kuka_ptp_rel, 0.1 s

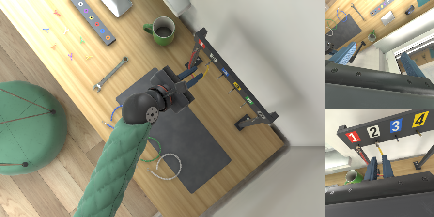R joints 86 22 -91 95 -136 39 50, 905 188 317, 62 61 -50, 70 -71 0, 14. L joints -15 129 26 106 128 -85 29, 662 440 590, 0 0 -100, 0 100 0, 110. Torso joints 737. Camera 836 -13 1200, -1 11 -99, 99 11 0

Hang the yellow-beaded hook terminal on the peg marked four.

R: PTP_REL {A1 0.05, A2 -0.38, A3 -0.03, A4 -0.71, A5 0.35, A6 -0.24, A7 -0.38}
